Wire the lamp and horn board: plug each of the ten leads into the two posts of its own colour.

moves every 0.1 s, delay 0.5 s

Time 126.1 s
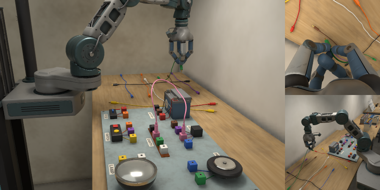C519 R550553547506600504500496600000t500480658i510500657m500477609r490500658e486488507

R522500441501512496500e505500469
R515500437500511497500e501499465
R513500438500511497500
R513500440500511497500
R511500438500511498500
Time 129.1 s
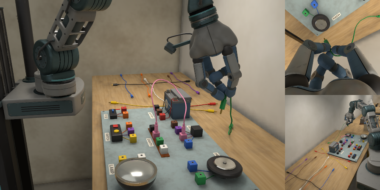C519 R546550387541591501586461532000t500480658i510500657m500477609r490500658e461493424

R499532499
R500527499
R500518500
R500509500
hold
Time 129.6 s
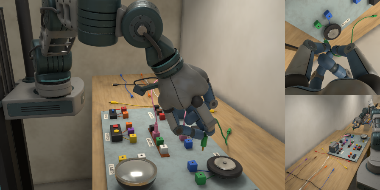C519 R535565375554582517579443524000t500480658i510500657m500477609r490500658e454504409

hold
R500499501
hold
hold
hold
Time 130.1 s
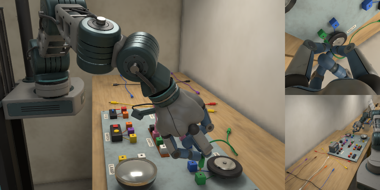C519 R535576374554582518578443524000t500480658i510500657m500477609r490500658e454505408

R501502500
R502505501
R502506501
R501506501
R500505500
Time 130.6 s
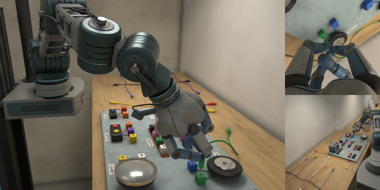C519 R535576375554582518578443524000t500480658i510500657m500477609r490500658e454505409

R500505500
hold
hold
Rt500499500
hold
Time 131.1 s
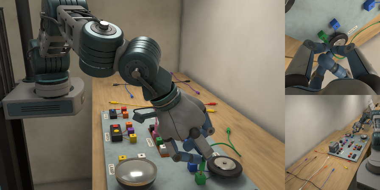C519 R535579375554582518578443524000t500480658i510500657m500477609r490500658e454506408

R499502500
R498502500501500498500
R497501499502500496500
R497502499502500495500t500501500
R497505499502500495500
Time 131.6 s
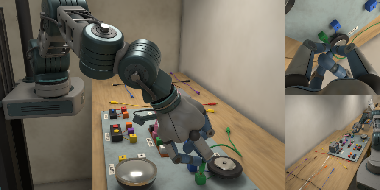C519 R535579375555582518578443524000t500480657i510500657m500477609r490500657e454506408

R498508499
R499511499
R500513500
R500515501t500499500i497500499r504500498
R500517501501500501500t500498500i495500498r506500496
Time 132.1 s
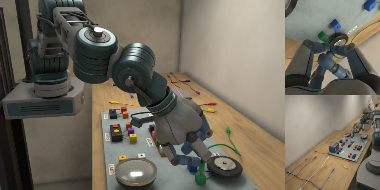C519 R535579375559578520575438523000t500480657i510500657m500477609r490500657e452506407

R501514500i492500496r510500494
Ri489500495r512500493
Ri486500493r515500492
R500508500t500501500i484500492r516500492
hold
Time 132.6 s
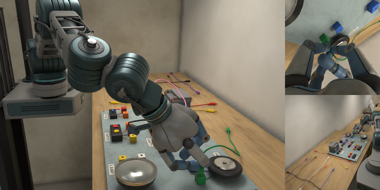C519 R534583374561577520573436523000t500480657i511500658m500477609r489500658e452508406

Ri509500500r491500500
Rt500502500
Ri509500500r491500500
Ri509500499r491500499
Rt500499501i506500500r494500500
Rt500498500i502500500r498500500
Rt500497500i499500501
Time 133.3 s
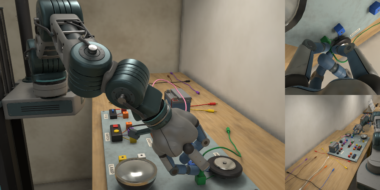C519 R534585374561577520573436523000t500479657i512500657m500477609r487500657e452509405

Rt500496500r502500500
Rt500496501
hold
Rt500497502
Rt500498503
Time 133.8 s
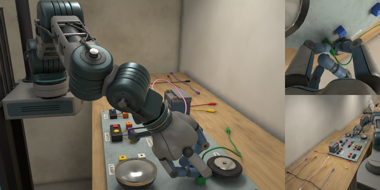C519 R534586374560577521574436523000t500480657i522500657m500477609r478500657e452509405

hold
Rt500499503
R497497499t500498502
R493491498t500498500
R485481495t500498498e485493499
R480471494500501501500t500501498r500500501
R484463500502507507500i501500500r499500501
R496458511504514513500
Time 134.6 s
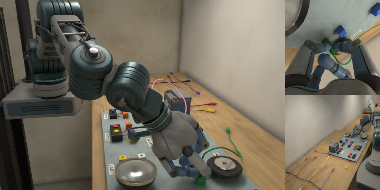C519 R534586374560577521574436523000t500481659i521500658m500477609r479500656e452509405

R510460523504520518500
R518466528504524520500
R525472534505528519500
R529477538505531517500
R532483544505534514500
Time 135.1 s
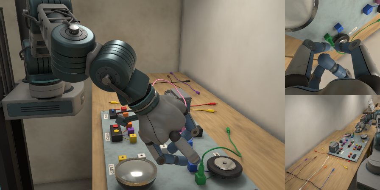C519 R526572373557581518579441516000t500479658i521500658m500477609r479500657e447499410

R535488548505536512500
R537494551506537509500
R537499551506537507500
R536504551505536505500
R536509550504536504500
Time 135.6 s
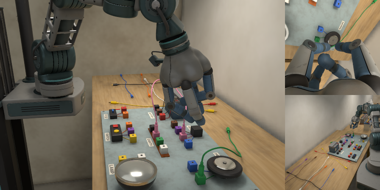C519 R537557389534594504590469468000t500480658i522500658m500477609r478500657e461488431

R534518547503536504500
R531528543502536504500e535515529
R527537538501534503500e533518526
R523542533500530502500e531520524
R519540526499525501500e526520520
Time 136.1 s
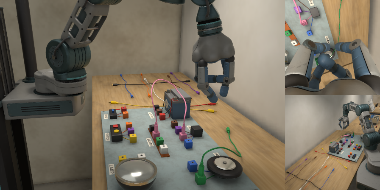C519 R555556415520598497552486416000t500480658i522500658m500477609r478500657e479488449

R515534520498520501500
R510524513499514500500
R506515509499508500500
R502507504499504500500
hold
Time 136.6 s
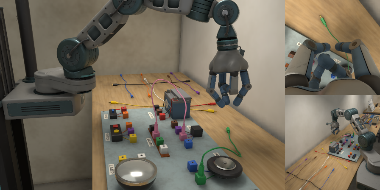C519 R570574436510599490495491401000t500480658i522500658m500477609r478500657e496498463

hold
hold
hold
Rt500488500
Rt500481500
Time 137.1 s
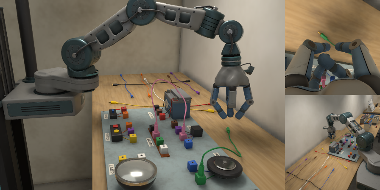C519 R574583441507599487476489404000t500480658i522500658m500477609r478500657e501502467

Rt500480500
Rt500479500
hold
hold
hold
hold
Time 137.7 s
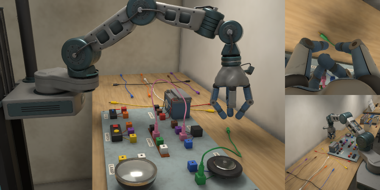C519 R574583441507599487476489404000t500466658i522500658m500477609r478500657e501502467

hold
R500506500
R500513500
R500520499
R500523499
R500520499
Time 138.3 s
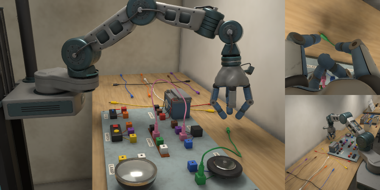C519 R574583441507599487476489404009t500449658i522500658m500477609r478500657e501502467

R500516500
R500512500
R500511500
Rt500500499
hold
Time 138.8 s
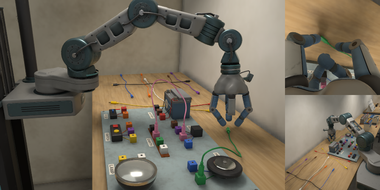C519 R574592441507599487476489404009t500449658i522500658m500477609r478500657e503505466

R500503499500500500500t500499499
Rt500499500
Rt500498501
Rt500498502
Rt500499503
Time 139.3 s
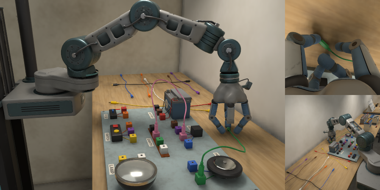C519 R574596441507599487476489404009t500449657i522500658m500477609r478500657e504507465

hold
Ri491500500r509500500
hold
Rt500499499i490500500r509500500
Rt500500497i491500498r509500498
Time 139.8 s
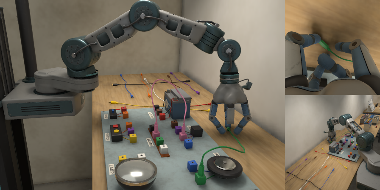C519 R574596441508599488476490403010t500448657i522500658m500477609r478500657e504507465

Rt500500496
Rt500500497r504500499
Rt500500499
Rt500500502
Rt500500504
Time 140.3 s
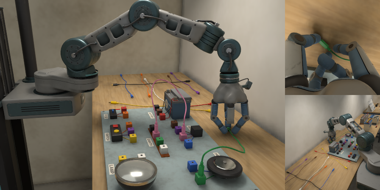C519 R574596441508599488476490403009t500448658i513500658m500477609r487500657e503507465

Rt500501506
Rt500501505
hold
Rt500499500
Rt500499497
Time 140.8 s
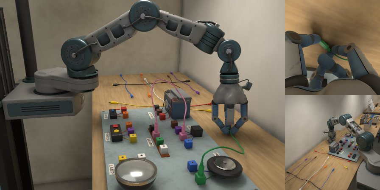C519 R574597441508599488476490403010t500448656i510500657m500477609r491500657e504507465

R500504499t500498493
R500498499t500495493
R500489500t500498493
R500478501t500500499
R500474501t500502503
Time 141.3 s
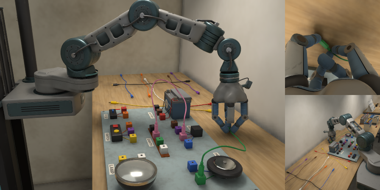C519 R574596441508599488476491403009t500449660i510500657m500477609r490500657e503507465

R500477500t500502505
R499484500t500502504
R500491500
hold
hold
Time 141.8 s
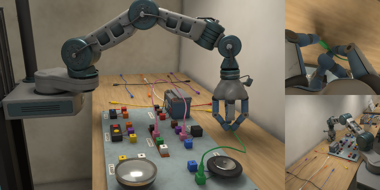C519 R574590441508599487476490403011t500447653i510500657m500477609r490500657e502504466

hold
hold
Rt500512500
Rt500519502
Rt500517503
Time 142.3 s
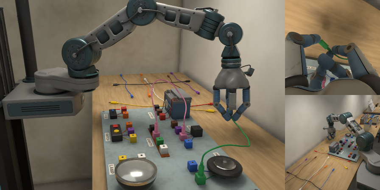C519 R574584440507599487476489404009t500449657i510500657m500477609r490500657e502503466

Rt500520500
Rt500523497
Rt500523494
Rt500521492
Rt500513494
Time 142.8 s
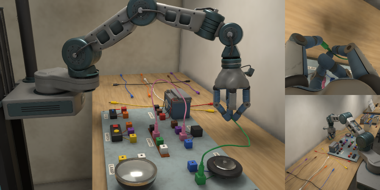C519 R574584441507599487476489404000t500462659i510500657m500477609r490500657e502503466

Rt500501498
Rt500495501
Rt500493501
hold
hold
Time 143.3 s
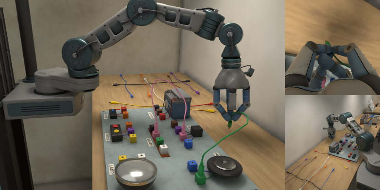C519 R574585441507599487476489404000t500488656i510500657m500477609r490500657e502503466

Rt500498501
hold
hold
hold
R498493500500497500500
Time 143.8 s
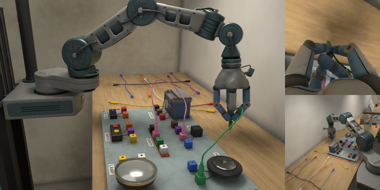C519 R574585441507599487476489404000t500481657i510500657m500477609r490500657e502503466

R496485499500493500500
R494474497501488500500
R491465496501483501500
R488454495501478501500
R484447494500474500500
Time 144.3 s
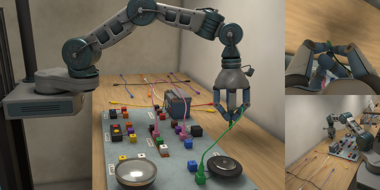C519 R574584441507599487476489403000t500480658i510500657m500477609r490500657e501502466

R475448491499470500500e468476488
R466454487499467500500e460475485
R455469482497467500500e452473486
R447484480496468500500
R443496479495470500500
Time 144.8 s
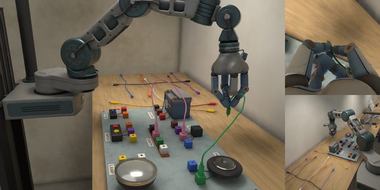C519 R569566439510599491506490401000t500480658i510500657m500477609r490500657e492492464

R442504477494472499500
R443511479492474496500
R445517480491477494500
R450521482490481492500
R459525486491485492500
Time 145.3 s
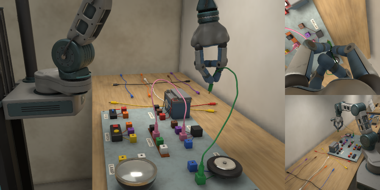C519 R547549431516598493560484422000t500480658i510500657m500477609r490500657e465478458

R472528491494490494500
R485530495497495497500
R495531498
R499530500
R499525500
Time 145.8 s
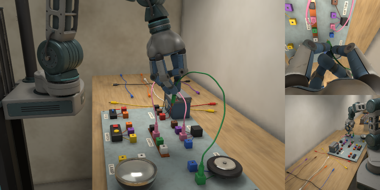C519 R520557420531594486584466457000t500480658i510500657m500477609r490500657e435473458

R500518500
R500509500
hold
hold
hold
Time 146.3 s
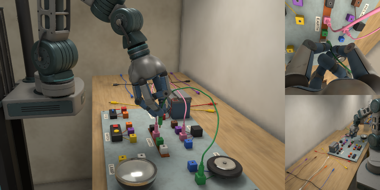C519 R514573418536592484585460465000t500480658i510500657m500477609r490500657e437473455

hold
hold
hold
R501503500
R501505500
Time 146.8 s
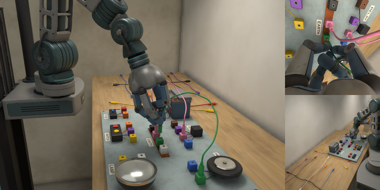C519 R514576418536592484585460465000t500480658i510500657m500477609r490500657e438473454

R500506500
R500505500
R500505500
R500504500
R500503500
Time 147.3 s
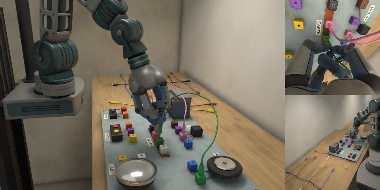C519 R514577418536592484585461465000t500480658i510500657m500477609r490500657e439473454

hold
hold
hold
R499502500499500498500
R498503500498500497500
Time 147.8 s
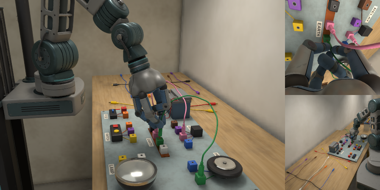C519 R514579418536592484585460465000t500480658i510500657m500477609r491500657e441474453

R497506501498500498500r503500499
R499510501r505500498
R500514500r506500497
R499515500i496500499r507500497
R498517501i494500499r508500497
R499516501i492500498r508500496
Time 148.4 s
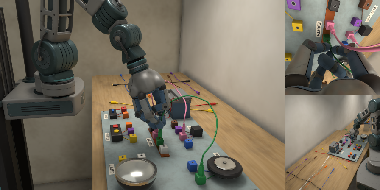C519 R514580418539590482584457466000t500480658i510500657m500477609r491500657e440474454

Ri488500496r509500496
R499509501i485500493r511500494
Ri482500490r514500493
hold
hold
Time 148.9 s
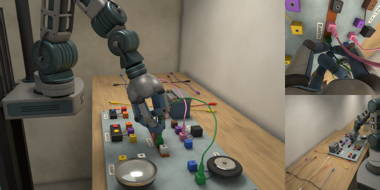C519 R513584418540590481583456466000t500480658i511500658m500477609r491500657e443474452

hold
Rt500488500i509500500r491500500
Rt500481500
Rt500480500i509500500r491500500
R501504500500500500500t500479499i509500499r491500499
Rt500486500i506500500r494500500
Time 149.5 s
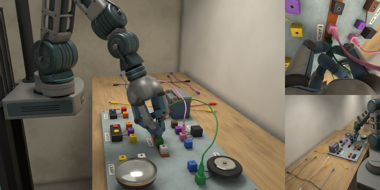C519 R514584418540590481583456466000t500480658i510500658m500477609r490500657e443474452

Ri503500500r497500500
Rt500497500r500500501
hold
hold
hold
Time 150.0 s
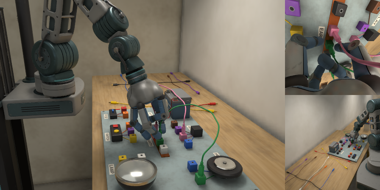C519 R513587418539590482583457466004t500454657i521500657m500477609r479500657e444475451

hold
hold
hold
R498494501
R494487503
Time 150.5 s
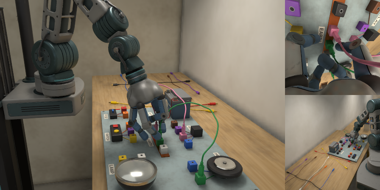C519 R514587418539590482583457466009t500448657i522500657m500477609r478500658e444475451

R489477505
R486468506e463495512
R482458508
R480452511501500501500
R482450520502498506500
R487452530503496510500
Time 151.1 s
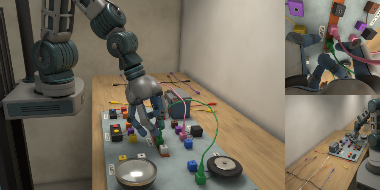C519 R511581419539590482583457466009t500448657i523500658m500477609r478500658e438473454

R490457539504495513500
R491464546504495513500
R492473552504494511500
R491481556503494509500e498504496
R489489559502494507500e497506491
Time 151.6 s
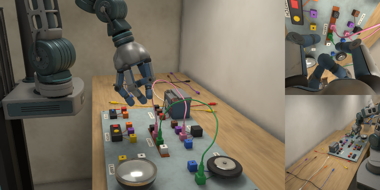C519 R502559426535592484586461467009t500448657i522500657m500477609r478500658e419473462

R489495560501494505500
R489499560500494504500
R489500561500494503500
R488501561501494503500
R488501560501494503500
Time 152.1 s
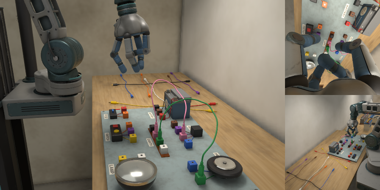C519 R496544456518598492595480475009t500448657i522500657m500477609r478500658e413477463

R488500560501494502500
R488500560500494502500
R488499560500494503500
R488499560501494503500
R488499559501494502500
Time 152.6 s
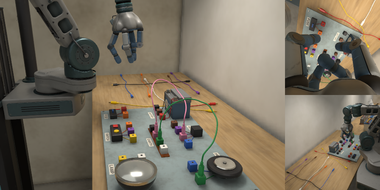C519 R490544488514599494598485486009t500448657i522500657m500477609r478500658e423481454

R488500559501495502500
R488501559501494502500
R488503559502494502500e509491538
R489508558502494501500
R490515556502494501500
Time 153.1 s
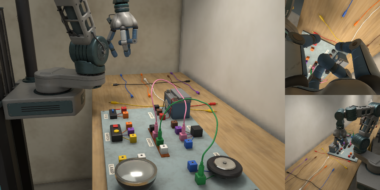C519 R484544520511599496599488496009t500448657i522500657m500477609r478500658e442479463

R490523555502494501500
R490530551502495501500
R492537545503495500500
R493542542503495500500
R493544539502495500500
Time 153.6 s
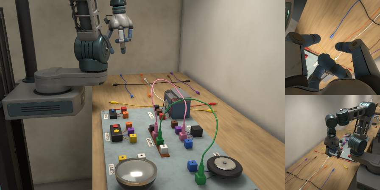C519 R478548551509600497599491507009t500448657i522500657m500477609r478500658e448474486

R493544537502496500500
R494539532502496500500
R496532526502497500500
R498522518502498500500
R499514512
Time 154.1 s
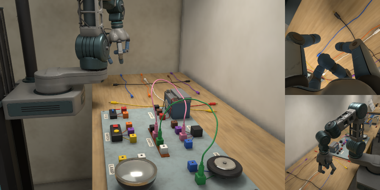C519 R473567575509600499598491515009t500448657i522500657m500477609r478500658e451473512

R500507505501499500500
hold
hold
hold
R500500500
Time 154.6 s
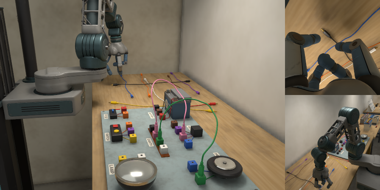C519 R470582587509600501598491520009t500448657i522500657m500477609r478500658e452475530

hold
R500503500
R500509500
R501515501
R501521501
R500522501
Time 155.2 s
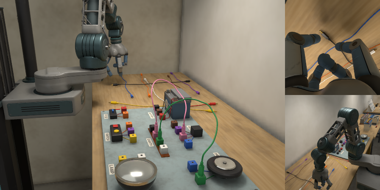C519 R470583588509600501597490520009t500448657i522500657m500477609r478500658e453475530

R500518500501501500500
R500514500
R500511500
R500508500
hold
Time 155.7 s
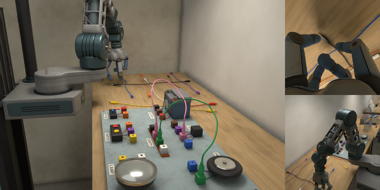C519 R470592588509600501597491520009t500448657i522500657m500477609r478500658e454477536

Rt500501500
hold
Rt500500501
Ri491500500r509500500
hold
